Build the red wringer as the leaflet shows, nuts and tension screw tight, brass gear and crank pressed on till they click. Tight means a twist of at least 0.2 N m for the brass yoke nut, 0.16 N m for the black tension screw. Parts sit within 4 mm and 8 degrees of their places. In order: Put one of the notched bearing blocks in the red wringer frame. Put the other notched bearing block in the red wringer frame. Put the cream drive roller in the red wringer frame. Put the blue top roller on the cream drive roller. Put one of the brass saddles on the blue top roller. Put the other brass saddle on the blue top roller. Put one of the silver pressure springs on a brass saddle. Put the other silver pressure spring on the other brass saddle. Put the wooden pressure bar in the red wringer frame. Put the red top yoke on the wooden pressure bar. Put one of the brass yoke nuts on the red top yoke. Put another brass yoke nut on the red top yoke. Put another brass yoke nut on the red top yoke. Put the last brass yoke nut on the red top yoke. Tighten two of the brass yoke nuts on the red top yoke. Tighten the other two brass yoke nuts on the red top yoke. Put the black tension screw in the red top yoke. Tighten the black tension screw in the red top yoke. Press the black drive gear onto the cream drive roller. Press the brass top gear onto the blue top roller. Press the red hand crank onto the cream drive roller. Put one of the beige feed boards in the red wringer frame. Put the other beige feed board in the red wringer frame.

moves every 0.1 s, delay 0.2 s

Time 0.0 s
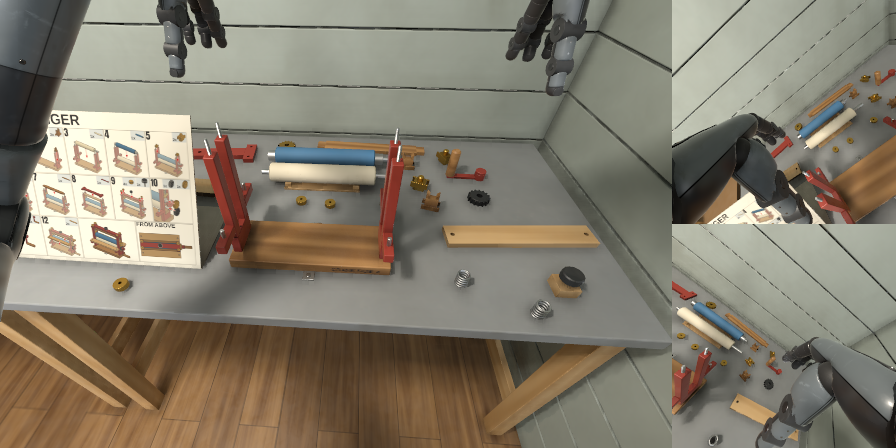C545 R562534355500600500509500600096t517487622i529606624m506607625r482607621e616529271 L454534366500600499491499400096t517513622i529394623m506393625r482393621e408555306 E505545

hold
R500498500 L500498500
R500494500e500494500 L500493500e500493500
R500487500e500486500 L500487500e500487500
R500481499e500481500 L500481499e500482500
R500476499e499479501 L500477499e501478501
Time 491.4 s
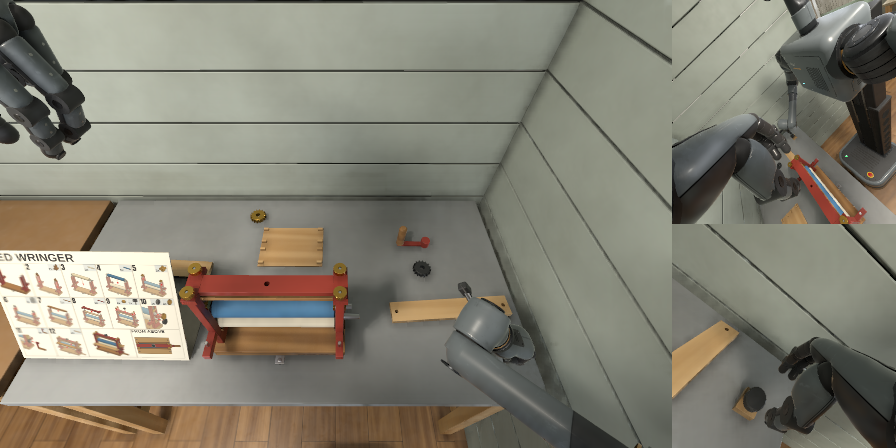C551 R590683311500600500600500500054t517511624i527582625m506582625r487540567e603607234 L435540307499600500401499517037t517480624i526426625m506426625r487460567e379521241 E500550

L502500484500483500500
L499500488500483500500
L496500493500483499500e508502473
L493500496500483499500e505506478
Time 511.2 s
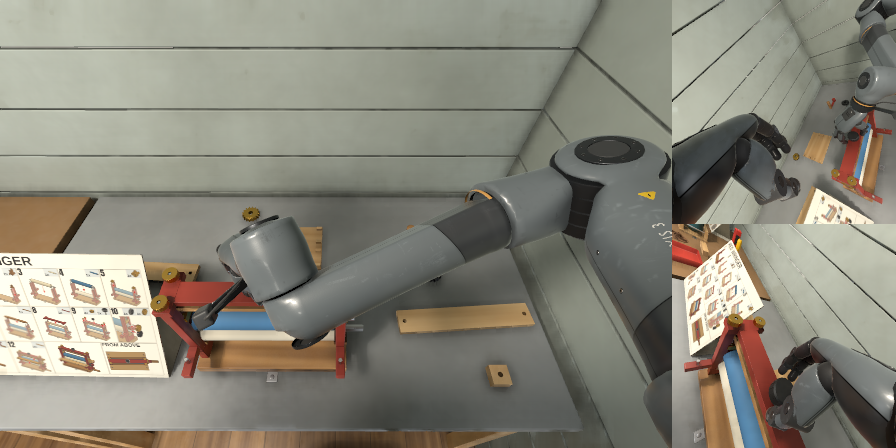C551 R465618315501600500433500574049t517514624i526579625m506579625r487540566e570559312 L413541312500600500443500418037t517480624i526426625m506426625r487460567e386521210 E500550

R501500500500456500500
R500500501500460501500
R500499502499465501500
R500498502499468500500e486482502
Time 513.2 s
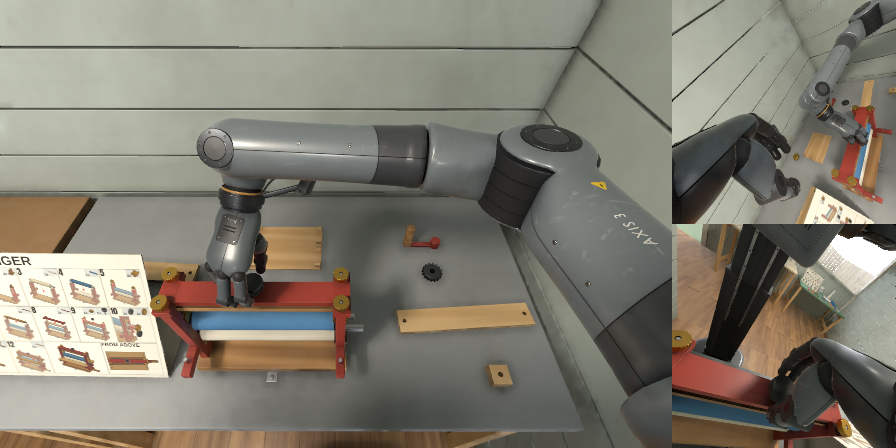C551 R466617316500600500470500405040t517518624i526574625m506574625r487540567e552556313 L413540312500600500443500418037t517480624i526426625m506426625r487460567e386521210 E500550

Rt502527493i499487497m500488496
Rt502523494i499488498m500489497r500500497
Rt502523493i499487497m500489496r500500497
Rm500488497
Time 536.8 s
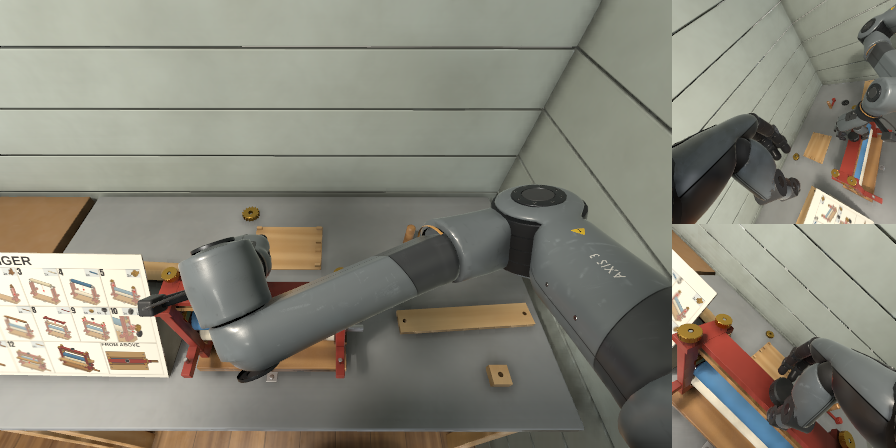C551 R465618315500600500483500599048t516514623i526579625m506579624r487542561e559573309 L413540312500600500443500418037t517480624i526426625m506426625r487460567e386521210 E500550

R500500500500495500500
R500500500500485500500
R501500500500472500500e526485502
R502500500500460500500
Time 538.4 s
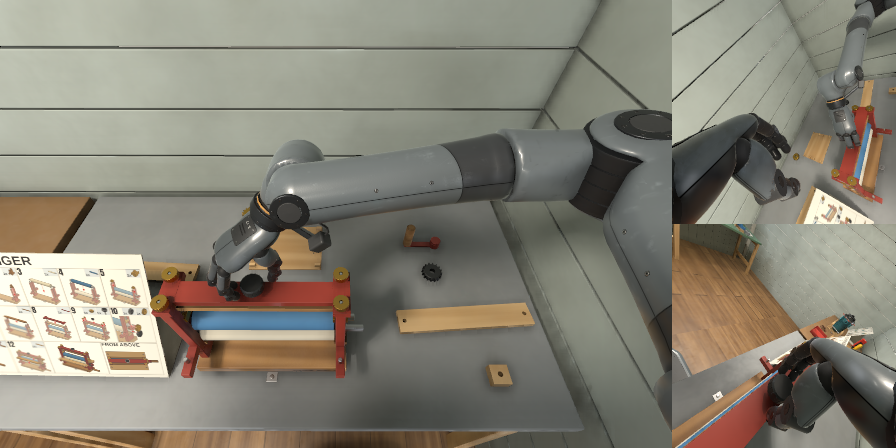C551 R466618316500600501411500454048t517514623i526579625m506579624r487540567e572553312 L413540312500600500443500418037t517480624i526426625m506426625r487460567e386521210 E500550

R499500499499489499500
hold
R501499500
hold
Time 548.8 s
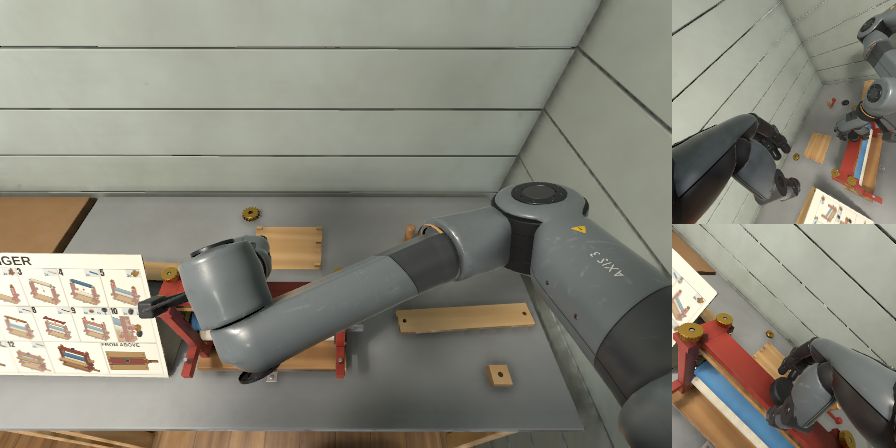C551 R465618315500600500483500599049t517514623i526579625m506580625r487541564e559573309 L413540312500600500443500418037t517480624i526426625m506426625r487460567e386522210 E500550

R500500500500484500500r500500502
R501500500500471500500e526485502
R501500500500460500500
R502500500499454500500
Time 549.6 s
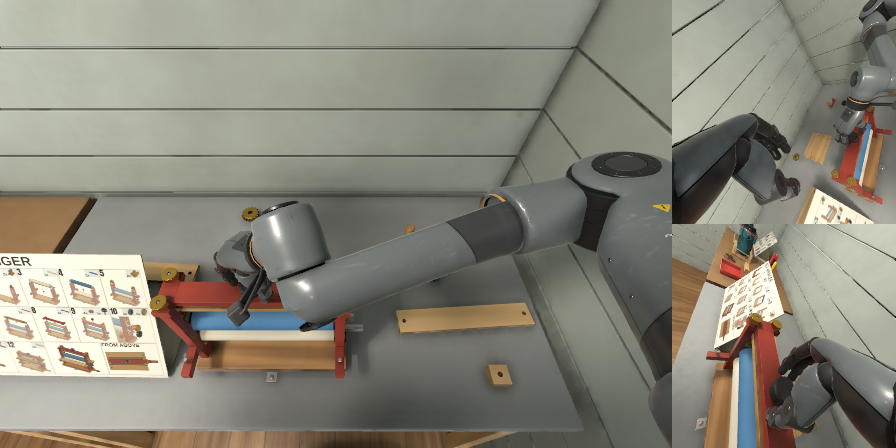C551 R465618315501600500413501550049t517514623i526579625m506579625r487541567e575562310 L413540312500600500443500418037t517480624i526426625m506426625r487460567e385522210 E500550

R500499502499460500500
R500499503499462501500
R500499501500462500500e487514503
R500499500499461500500
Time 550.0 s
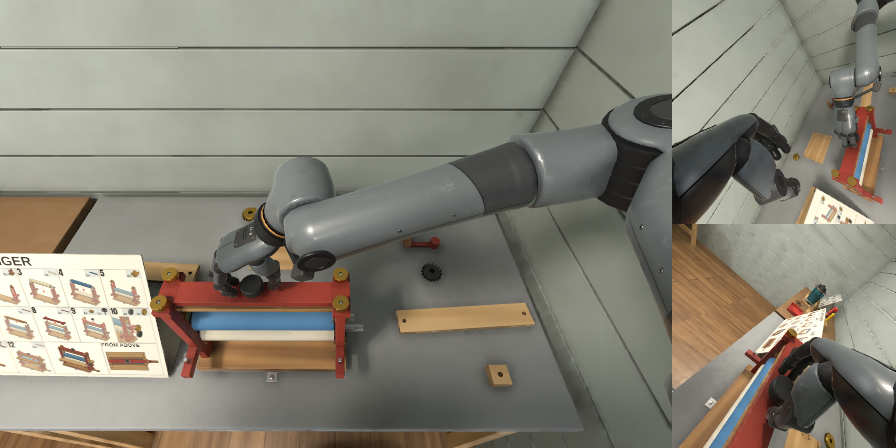C551 R466619315501600501401501488049t517514623i526579625m506579625r487541567e576547311 L413541312500600500443500418037t517480624i526426625m506426625r487460567e386521210 E500550

R501500499498463500500
R500499499499469500500
R499499499500479500500
hold
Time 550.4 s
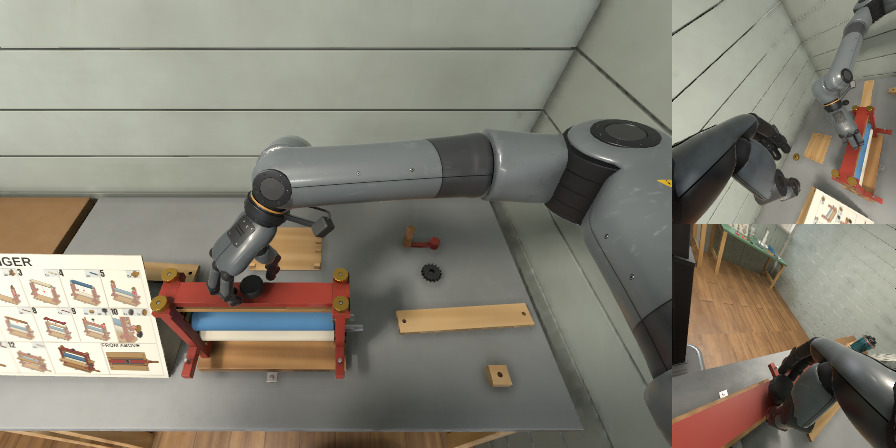C551 R466618315500600500426500433049t517514623i526579625m506579625r487541567e566556313 L413541312500600500443500418037t517480624i526426625m506426625r487460567e386522210 E500550

R500500499499498499500
hold
hold
L500500500
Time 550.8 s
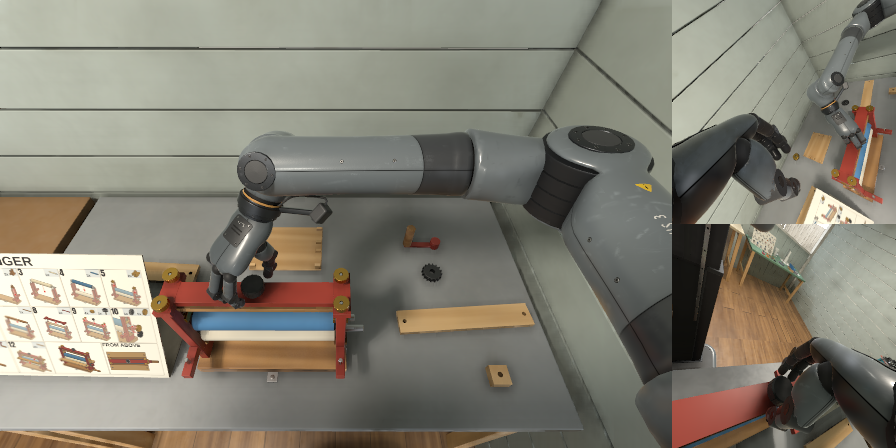C551 R466618315500600500432500427049t517514623i526579625m506579625r487541567e564556313 L413541312500600500443500418037t517480624i526426625m506426625r487460567e386522210 E500550

Rt500506500i499494500m500494500
R500500500t500511500i499489500m500489500
Rt500504500i500498500m500498500r500500499
Rt501512498i500494498m500495498r500500497
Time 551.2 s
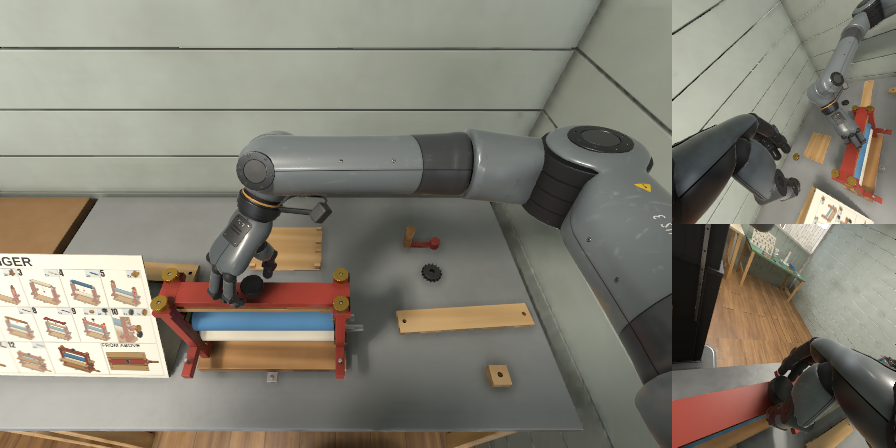C551 R466618315500600499432500427044t517516623i526576625m506576625r487541567e564556313 L413541312500600500443500418037t517480624i526426625m506426625r487460567e386522210 E500550

Rt500498500i500498499m500497500r500499500
Rt501505499i499494499m500495499r500499500
Rt501514497i499490498m500493498r500500498
Rt502525493i499486497m500489496r500500497
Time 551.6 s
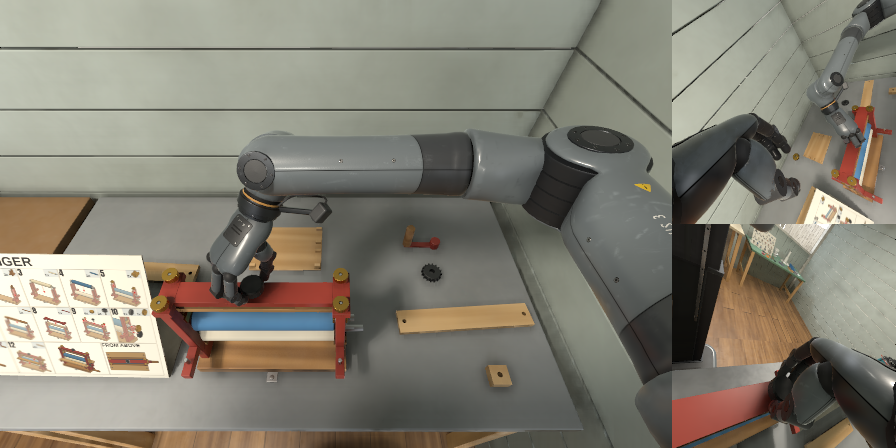C551 R466618315500600499432500427033t517521623i526572624m506570624r487540566e564557313 L413541312500600500443500418037t517480624i526426625m506426625r487460567e386522210 E500550

Rr500500497
Rt502524493i499486497m500490497r500500497
R500500500501506500500r500500497
R500500500501515500500m500489497
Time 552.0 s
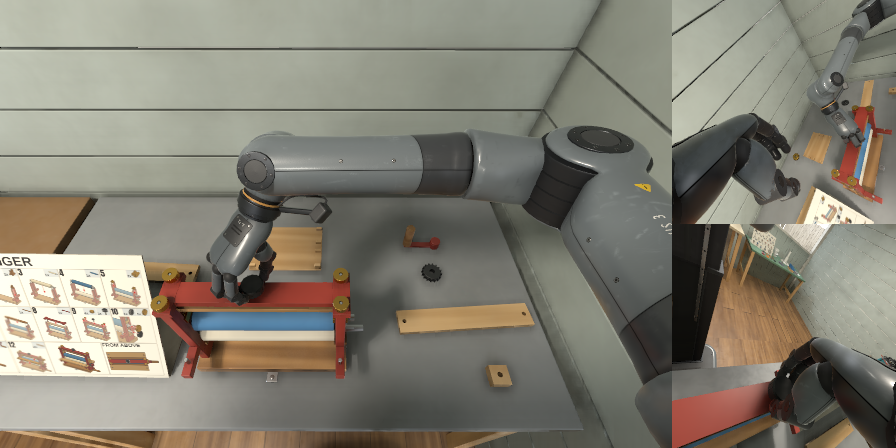C551 R466618315500600499432500427030t517524623i526570624m506569624r487540563e564557313 L413541312500600500443500418037t517480624i526426625m506426625r487460567e386522210 E500550

R500500500500526500500t503524493r500500497
R500501501500536500500
R500501501501540500500t503522494i499487497m500490497r500501497
R500501500501540500500e518490496
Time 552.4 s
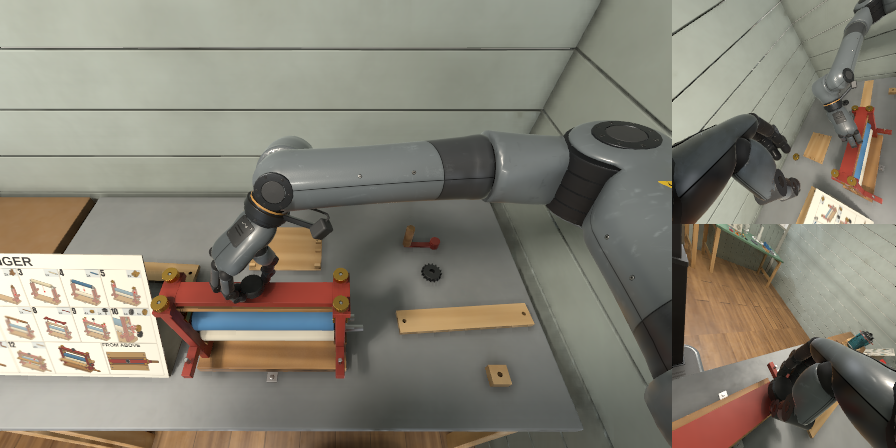C550 R466619315501600500413500451029t516523623i526570624m506569624r487540560e569555312 L413541312500600500443500418037t517480624i526426625m506426625r487460567e386522210 E500550

R500501499500539501500t503521495i499488497m500491497r500501499
R500500499500540501500t503520495i499489497m500492497r500501499e512524494
R499500499500542500500r500502499
R499501499500545500500t503519495
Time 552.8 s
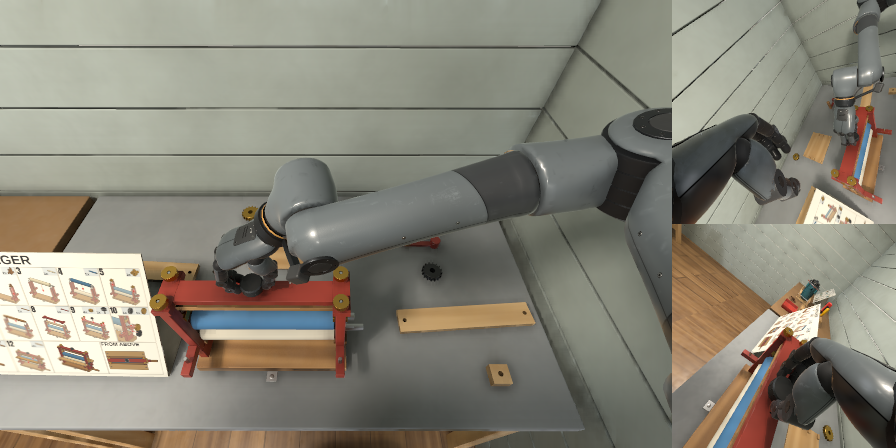C551 R466618315501600500400501509030t516523623i526569625m506569624r487541557e577551311 L413540312500600500443500418037t517480624i526426625m506426625r487460567e386522211 E500551

R499500498501547500500i499490498e483530499
R498500499501549500500t504520495
R498500499500549500500t504521494i499489497m500491497e464522502
R498500499500543500500t505522494
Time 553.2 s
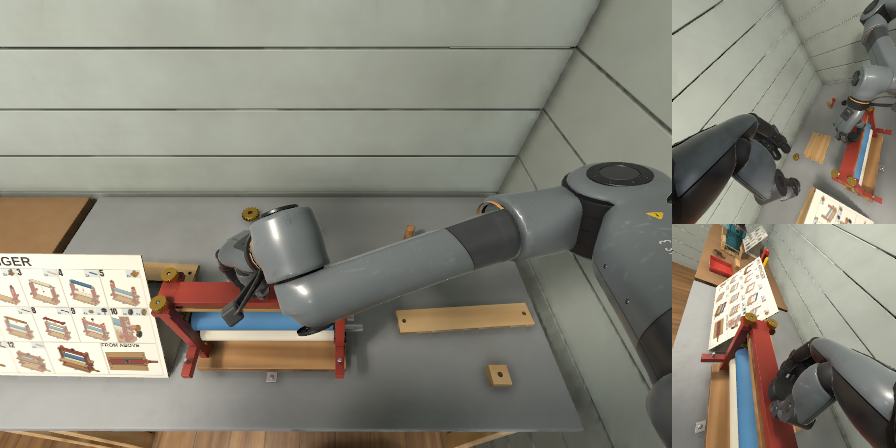C551 R465618315500600500436500577030t515523623i526569625m506569624r486543556e572568309 L413540312500600500443500418037t517480624i526426625m506426625r487460567e385522210 E500550

R498500499501533499500
R498500499501521499500
R498500499500509499500
hold
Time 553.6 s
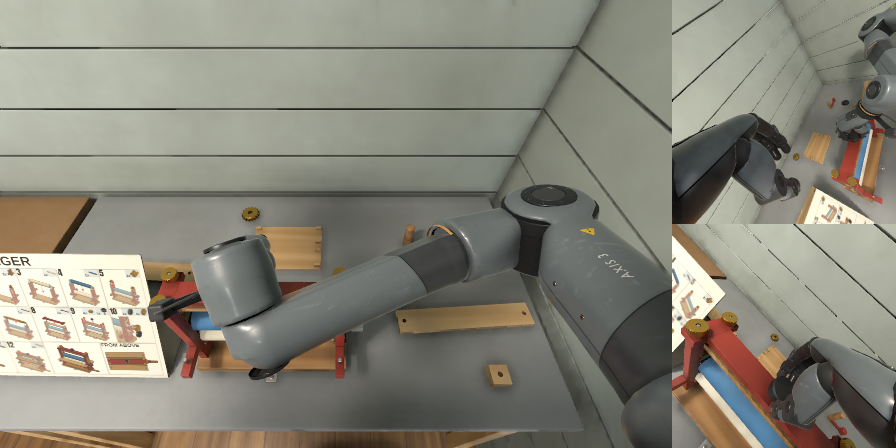C551 R465618315500600500481500598030t515523623i526569624m506569624r486543556e560574309 L413540312500600500443500418037t517480624i526426625m506426625r487460567e385521210 E500550

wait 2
Rt503511498i500494499m500495499
Rt499500500i500500501m500499500
Rt500499500i500501500m500501500
Rt500499500i500502500m500502500
Rt501498500m500502500
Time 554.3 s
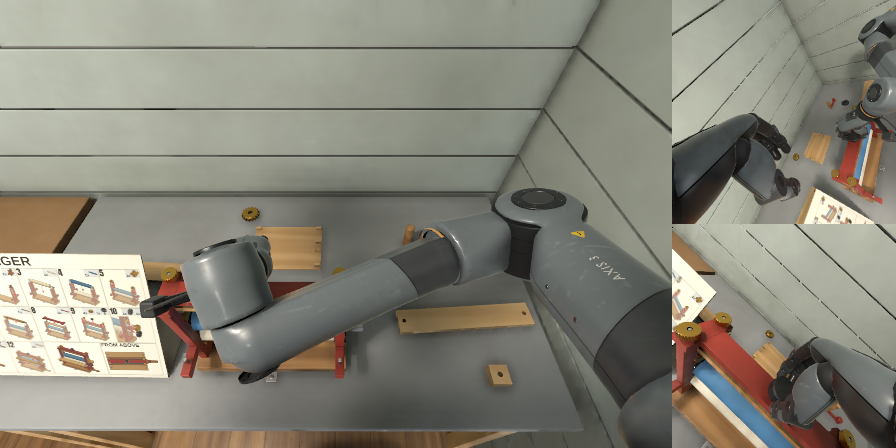C551 R465618315500600500483500599032t515522623i526570625m506570624r486543556e559574309 L413540312500600500443500418037t517480624i526426625m506426625r487460567e385522210 E500550

R499500499t501498500i500503500m500502500
Rt501493500i501507500m500507500r500499504
Rt501494500m500508500r500497506
Rr500497507
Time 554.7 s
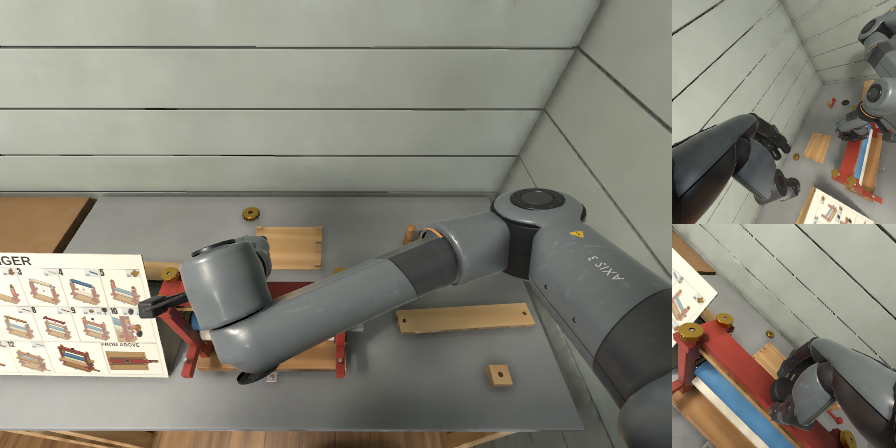C551 R465618315500600500483500599036t515520623i526572625m506573625r486543556e559574309 L413540312500600500443500418037t517480624i526426625m506426625r487460567e386521210 E500550

Rm500502500r500499506
Rr500500504
Rr500500503
hold
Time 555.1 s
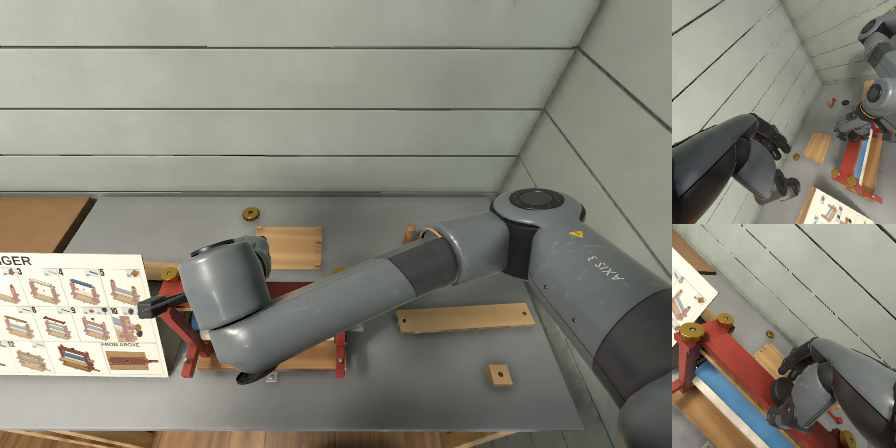C551 R465618315500600500483500599048t516514623i526579625m506580625r487540564e559574309 L413540312500600500443500418037t517480624i526426625m506426625r487460567e386522210 E500550

hold
R500500500500495500500
R500500500500485500500e514491502
R501500500500473500500
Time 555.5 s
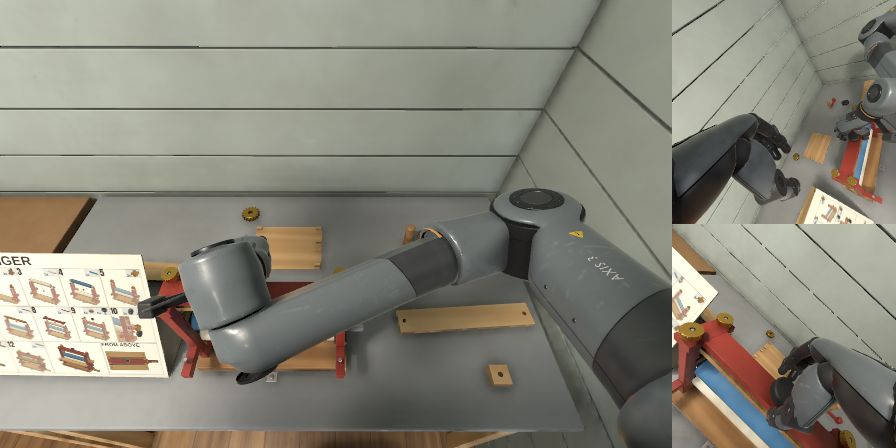C551 R465618315500600500480500598049t516514623i526579625m506580625r487540566e560574309 L413540312500600500443500418037t517480624i526426625m506426625r487460567e386522210 E500550

R502500500500461500500
R502499500500453501500e537479499
R502499500499451501500
R501500501499452500500
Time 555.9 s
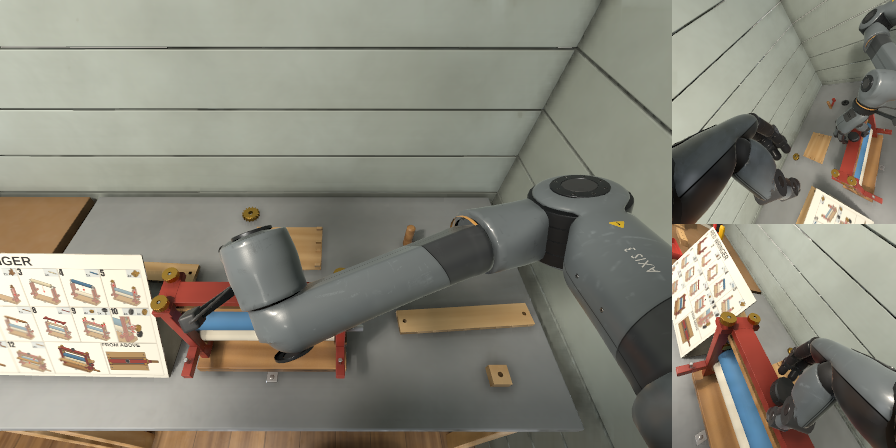C551 R465618315501600500432500573049t516514623i526579625m506580625r487540566e572567309 L413541312500600500443500418037t517480624i526426625m506426625r487460567e386522210 E500550

R500499501500453500500
R500499501500455501500
R500499502499459501500
R501499503499463500500
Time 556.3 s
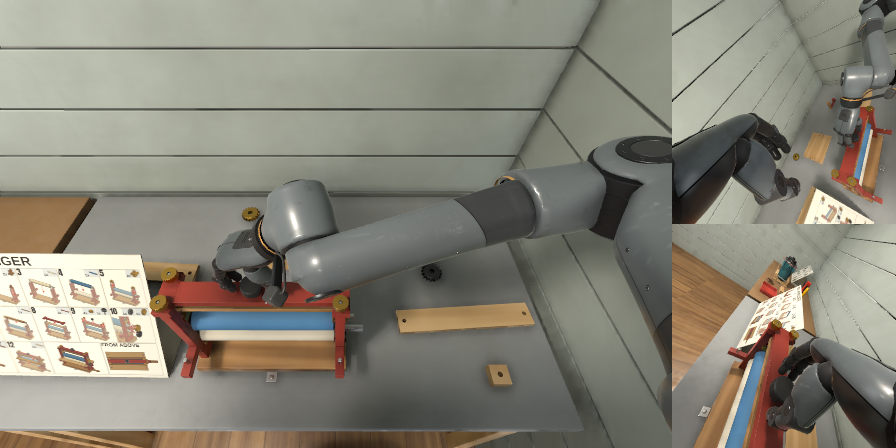C551 R466619314501600501401501510049t516514623i526579625m506580625r487540566e578553310 L413540312500600500443500418037t517480624i526426625m506426625r487460567e386522210 E500550

R500499501499462500500e485505504
R499499500499460500500e482524503
R500499499499463500500
R500499499499469500500
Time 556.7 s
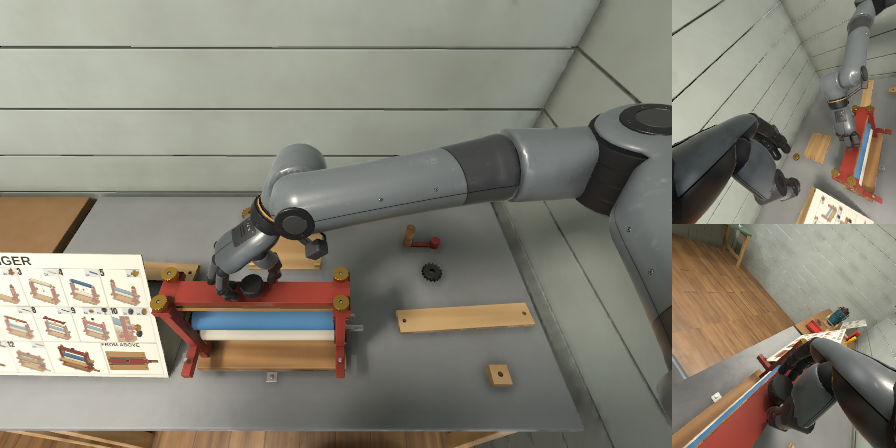C551 R466618315501600501408501461049t516514623i526579625m506580625r487540566e573550312 L413540312500600500443500418037t517480624i526426625m506426625r487460567e386521210 E500550

R500499499499478500500
R500499499499490500500
hold
hold
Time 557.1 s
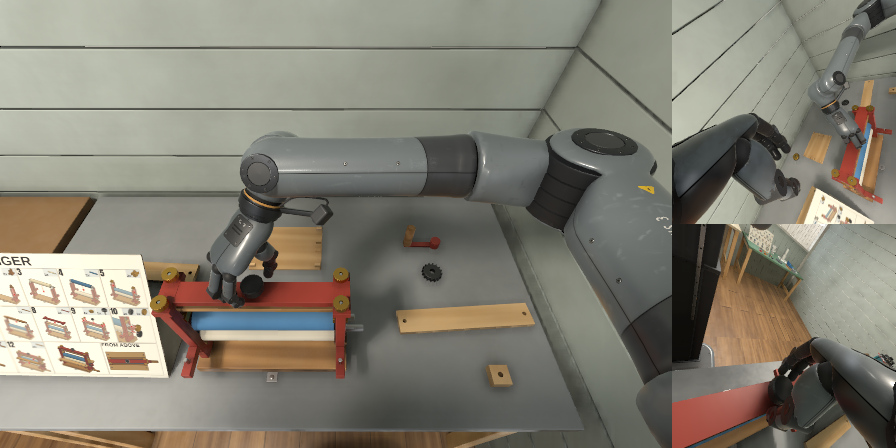C551 R466618315499600500431499427049t516514623i526579625m506580625r487540566e565557313 L413540312500600500443500418037t517480624i526426625m506426625r487460567e386521210 E500550

R500500500t501503500i500498500m500498500
Rt501508500i499492500m500492500
Rm500491500
R500500500t500506500i500497500m500497500
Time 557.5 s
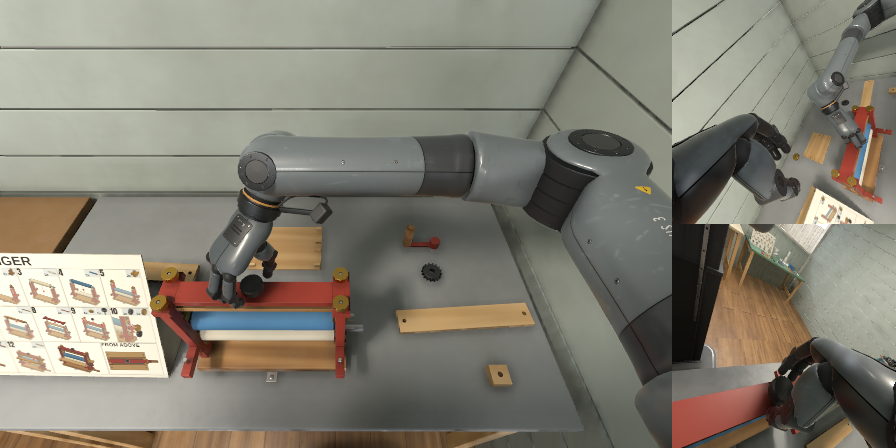C551 R466618315500600499431499427044t517517623i526576625m506577625r487540566e564557313 L413540312500600500443500418037t517480624i526426625m506426625r487460567e386522210 E500550

Rt500499500i500498500m500499500
Rm500496500
Rt500508499i500494499m500494499r500500499
Rt501519496i499490498m500491497r500500497
Rt502525493i499487496m500489495
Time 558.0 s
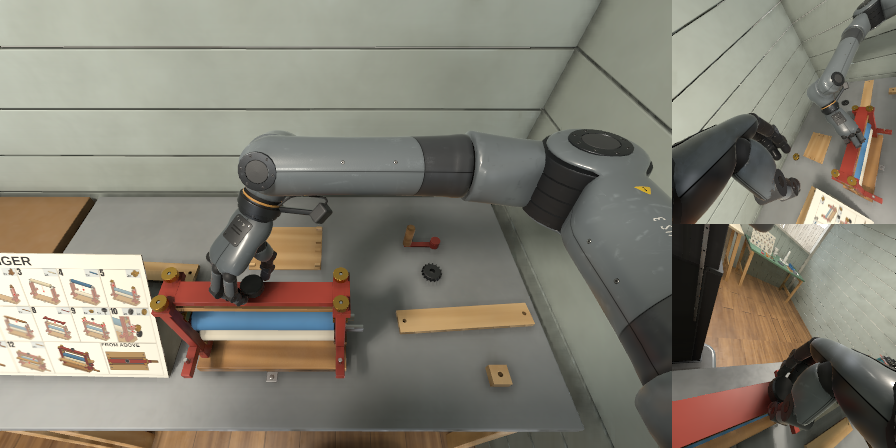C551 R466618315500600500431499427035t517519623i526572625m506571625r487540566e564557313 L413540312500600500443500418037t517480624i526426625m506426625r487460567e386522210 E500550

Rm500489496r500500497
Rt503524493i499486496m500488496r500500497
Ri499486497r500500497
R500500500500501500500r500500497
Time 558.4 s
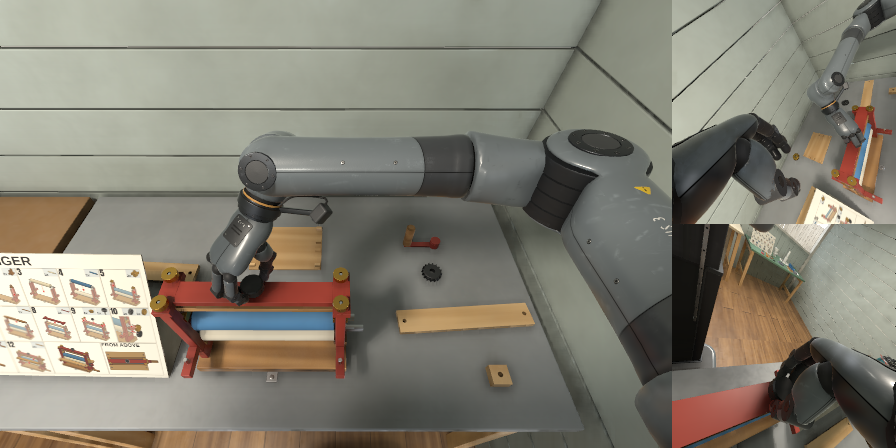C551 R466618315500600499431499427030t517523623i526570624m506569624r487540563e564557313 L413540312500600500443500418037t517480624i526426625m506426625r487460567e386522210 E500550

R500500500500509500500r500500497
R500500500500520500500
R500500500501530500500
R500500500501538500500t502522494i499487497m500489497r500501498e523480497
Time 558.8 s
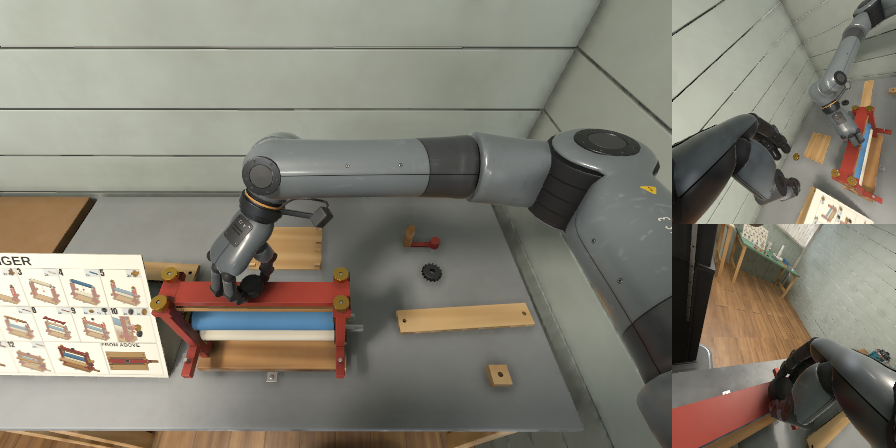C551 R466618315500600500421500438030t517523623i526570625m506569624r487540559e568557312 L413540312500600500443500418037t517480624i526426625m506426625r487460567e386522210 E500550

R500500500500540500500m500490497e521486496
R500500500500539500500t502521495i499488497e517502495
R500500499500540501500t502520495r500502499
R500500499500543501500t502519495i499489497m500491497
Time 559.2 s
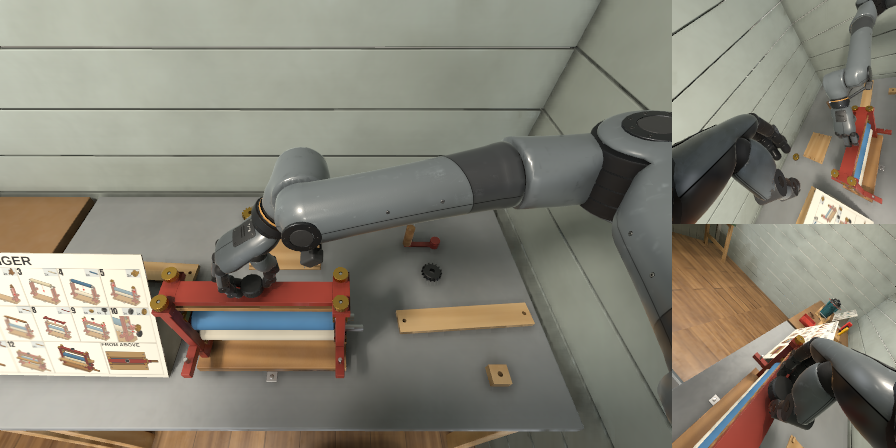C550 R466618315501600500400501492030t517523623i526570625m506569624r487541557e577552311 L413540312500600500443500418037t517480624i526426625m506426625r487460567e386522211 E500550

R499500498500545500500t503518496i499490498
R499500498500547500500m500492497
R498500498500548500500m500491497
R498500498500549500500
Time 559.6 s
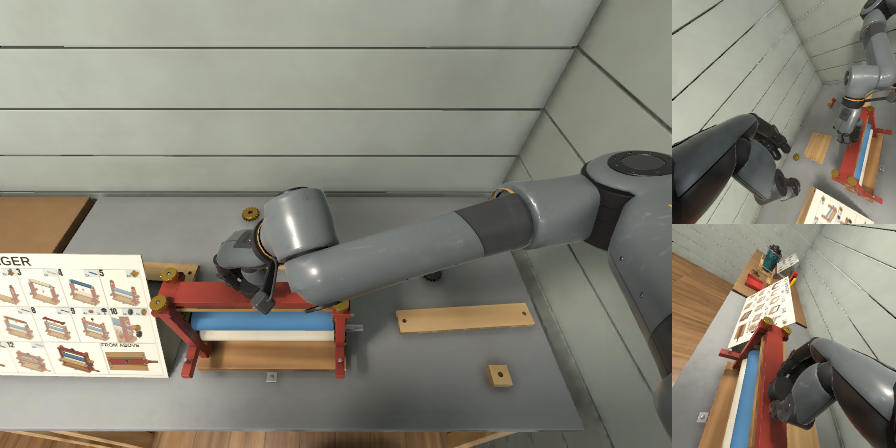C551 R465618315501600500412501548030t516523623i526569625m506569624r486543556e578561309 L413540312500600500443500418037t517480624i526426625m506426625r487460567e385521210 E500550

R498500498501547500500e461520501
R498500498501539499500t503518496
R498500498500528499500t503517496m500492497
R498500498500515499500t504517496i499491497
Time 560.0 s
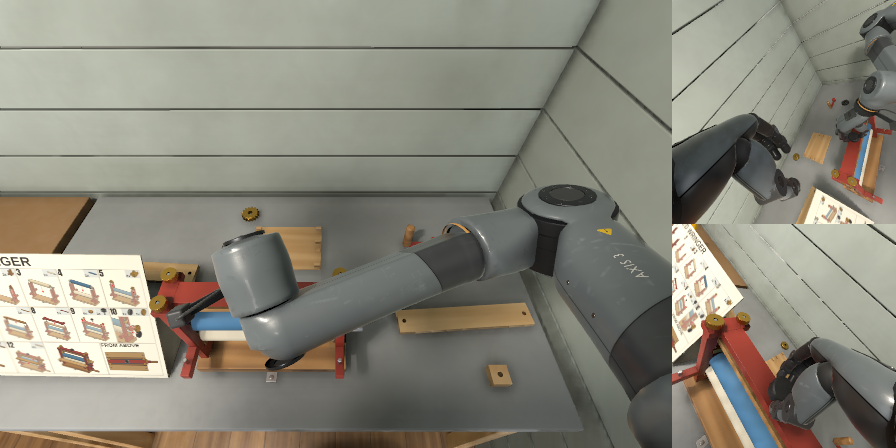C551 R465618315499600500465500594030t516522623i526569625m506569624r486543556e566573308 L413540312500600500443500418037t517480624i526426625m506426625r487460567e385521210 E500550

hold
hold
Rt505519496i499490498m500491497
Rt503515497i499492499m500493498
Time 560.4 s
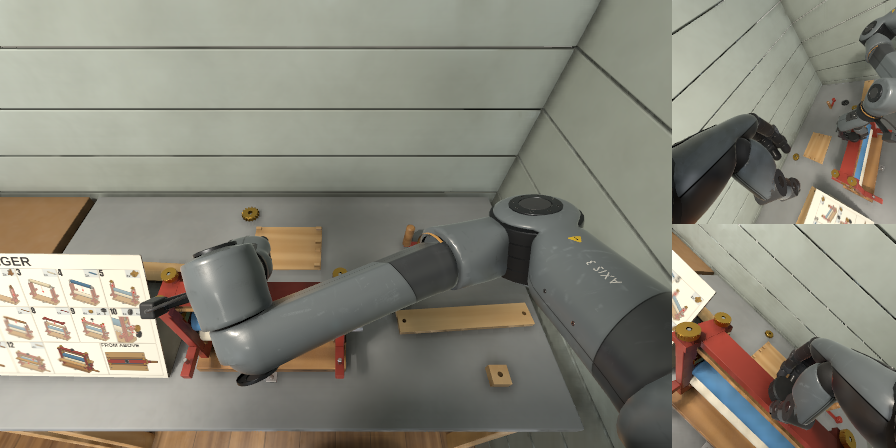C551 R465618315500600500484499599030t516523623i526569624m506569624r486543556e559576308 L413540312500600500443500418037t517480624i526426625m506426625r487460567e385521210 E500550

Rt501505499i500497499m500497499
Rt500499500i500500499m500501500
Rt500498500i500501500m500501500
Rt500498500i500502500m500502500
Rt500498500i500503500m500502500
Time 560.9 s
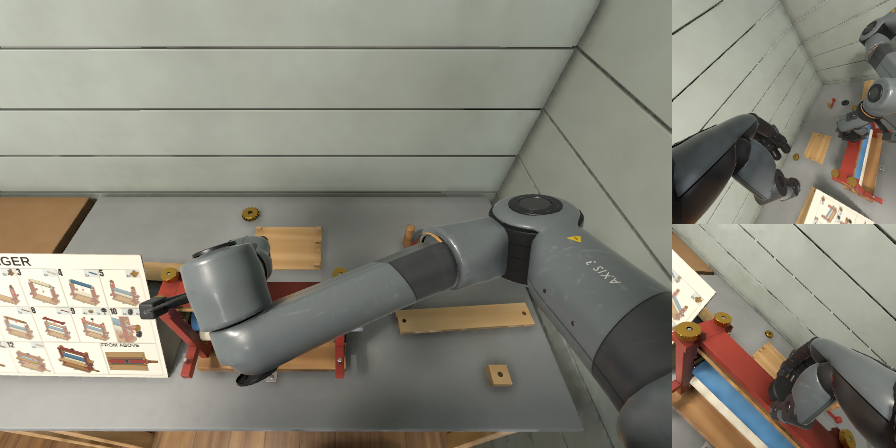C551 R465618315500600501484499599032t516522623i526570624m506570625r486543556e559576308 L413540312500600500443500418037t517480624i526426625m506426625r487460567e385521210 E500550

R500500499t500495500i501506500m500506500r500499502
Rt501494500i501507500m500508499r500499505
Rr500497506
Rm500503500r500498506
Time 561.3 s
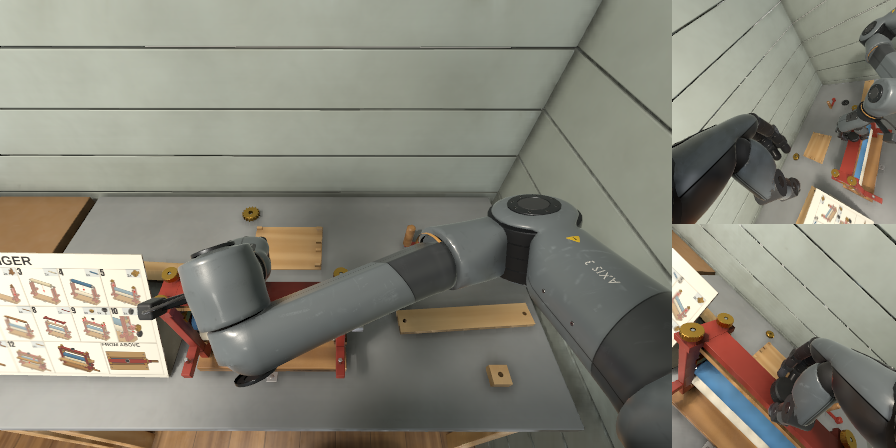C551 R465618315500600500484500599038t516519623i526574624m506574625r486543557e559576308 L413540312500600500443500418037t517480624i526426625m506426625r487460567e386522210 E500550

Rm500499500r500499505
Rr500500504
R501500500500498500500m500499500
R501500500500490500500
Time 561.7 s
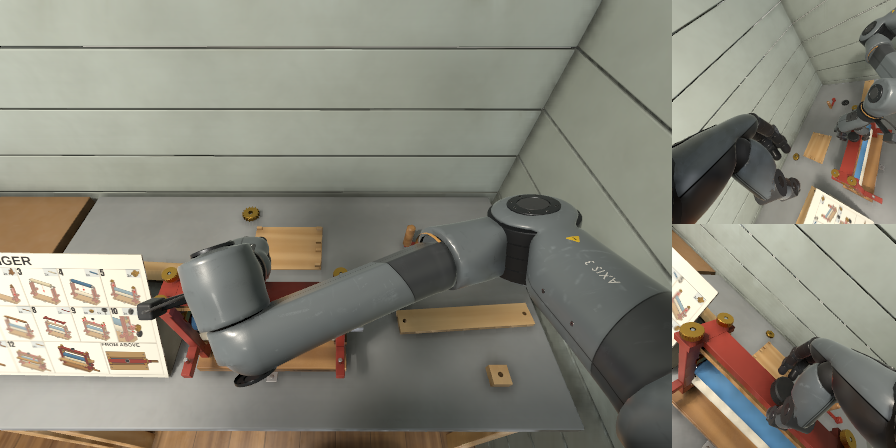C551 R465618315500600500484500599049t517514623i526579625m506580624r487540564e559576308 L413540312500600500443500418037t517480624i526426625m506426625r487460567e386522210 E500550

R500500500500479500500e520489503
R501500500499466500500
R502500500499456500500
R502500500500452501500e535476499
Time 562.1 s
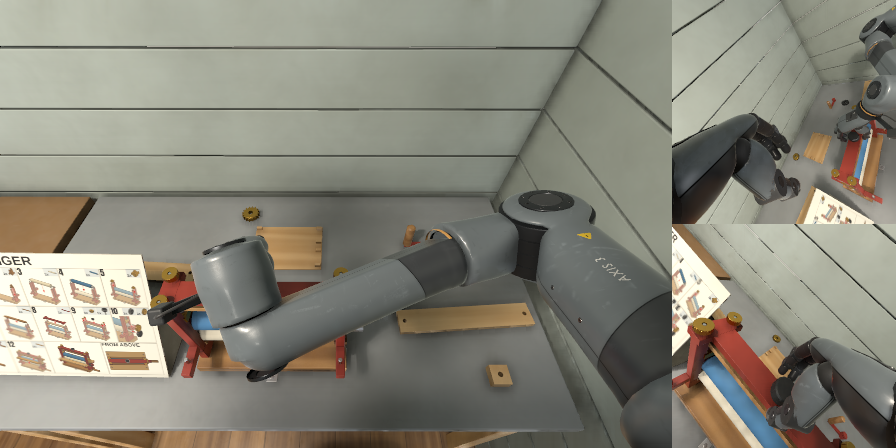C551 R465618315500600500468500595048t517514623i526579625m506579624r487540566e563574309 L413540312500600500443500418037t517480624i526426625m506426625r487460567e386522210 E500550

R501499500500452501500
R501499501500452500500
R500499502499452500500
R500499502499455501500
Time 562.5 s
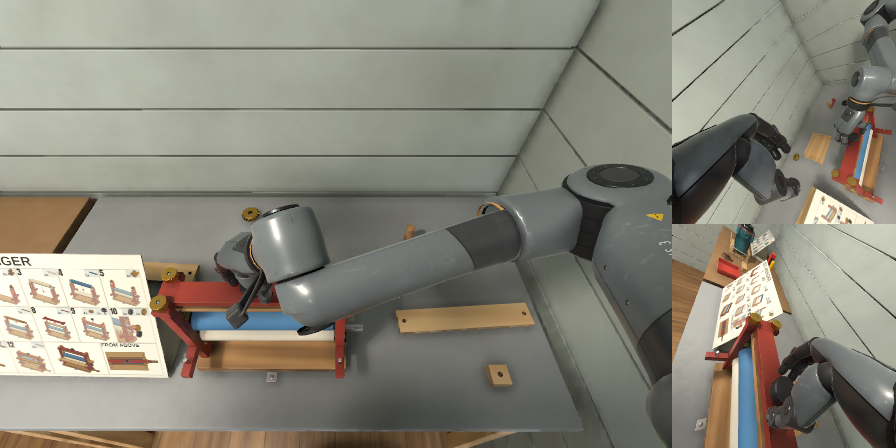C551 R465619314501600500410501544048t517514623i526579625m506579624r487540566e578560309 L413540312500600500443500418037t517480624i526426625m506426625r487460567e385522210 E500550

R500499502499460501500
R501499502500461500500e484493505
R500499501500459500500
R500499499499460500500
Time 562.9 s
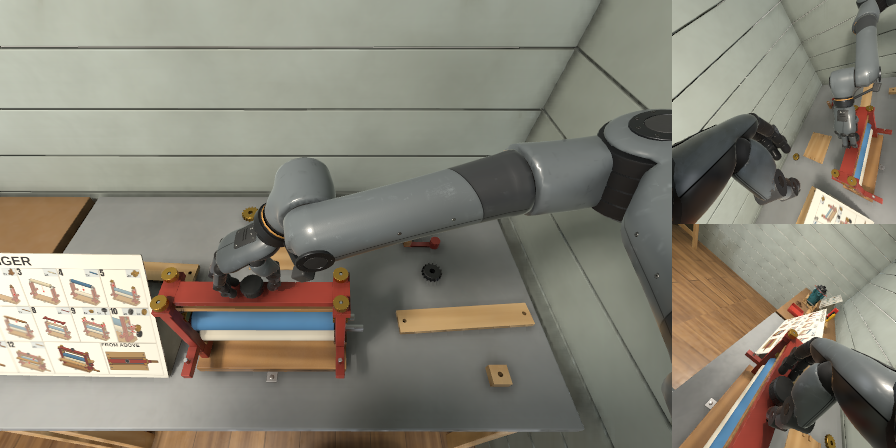C551 R466619315501600501402501480048t517514623i526579625m506579624r487540566e574550311 L413540312500600500443500418037t517480624i526426625m506426625r487460567e386522210 E500550

R499499499498466500500
R499500499499476500500
R500500499500488500500
R501499499500496499500
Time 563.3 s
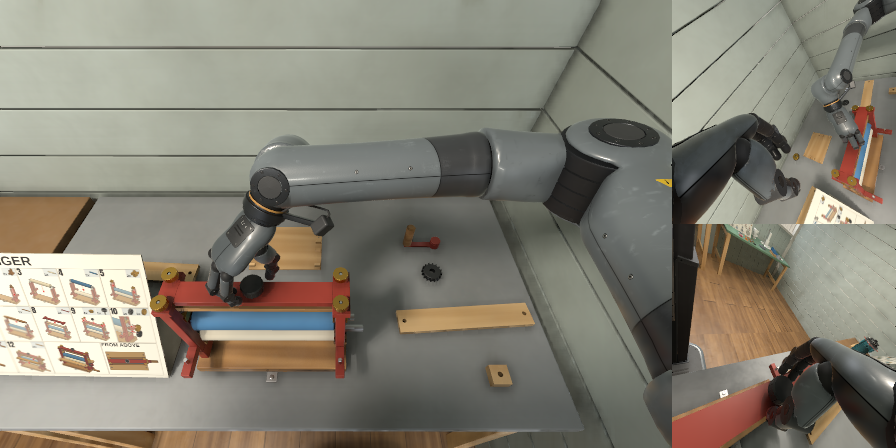C551 R466618315500600500424500435048t517514623i526579625m506579624r487540566e567555313 L413540312500600500443500418037t517480624i526426625m506426625r487460567e386521210 E500550

hold
R500500500
Rt500501500i500499500m500499500
Rt500507500i499493500m500494500
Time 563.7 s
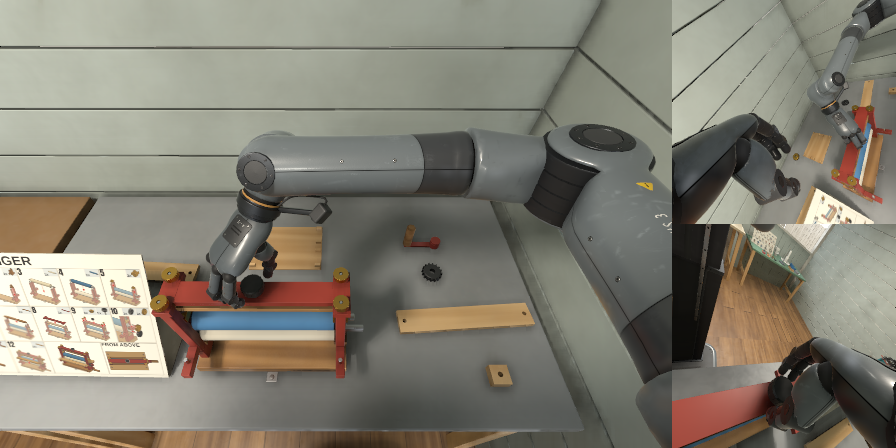C551 R466618315500600500432500427048t517514623i526579625m506579624r487540566e564556313 L413540312500600500443500418037t517480624i526426625m506426625r487460567e386522210 E500550

R500500500t500512500i499489500m500489500
Rt500505500i500498500m500498500
Rt500499500i500499500m500499500
Rm500497500
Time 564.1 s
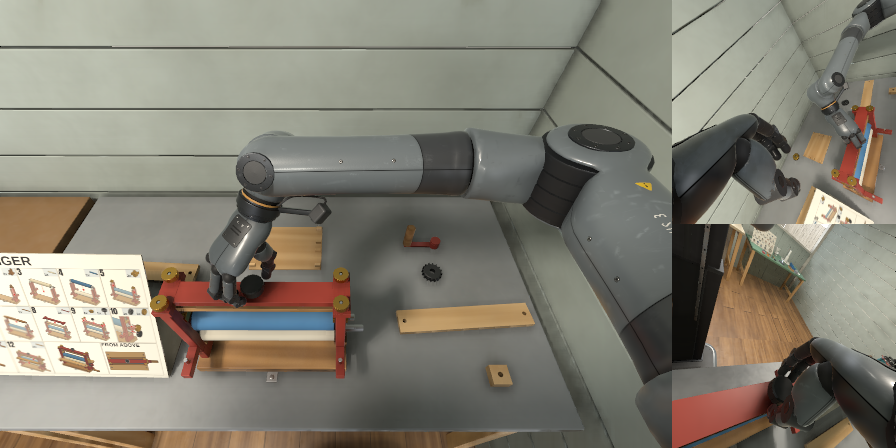C551 R466618315500600500432500427038t517519623i526573625m506574624r487540566e564556313 L413540312500600500443500418037t517480624i526426625m506426625r487460567e386522210 E500550

Rt501507499i500495499m500495499
Rt502518496i499490498m500491497r500500497
Rt502525494i499487497m500489496
Rt502520495i499490498m500491497r500500497
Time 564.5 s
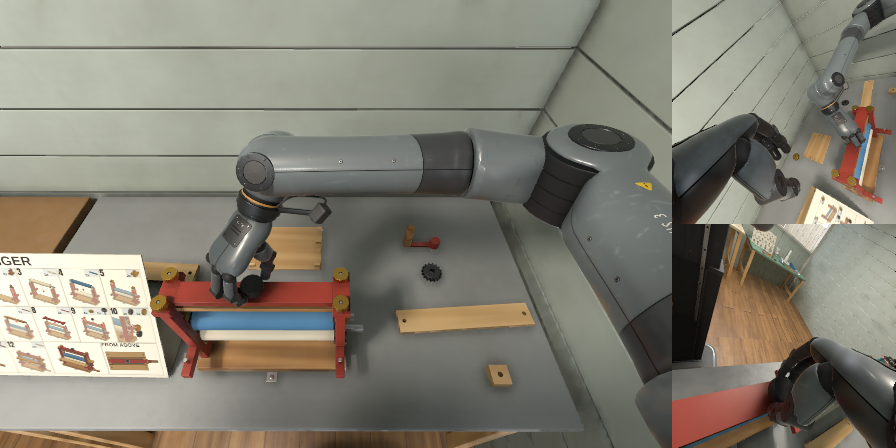C551 R466618315500600500432500427035t517520623i526572625m506570625r487540566e564556313 L413540312500600500443500418037t517480624i526426625m506426625r487460567e386522210 E500550

Rt502521495i499489498m500490497r500500497
Rr500500497
Rt502522494i499488497
R500500500500507500500r500500497
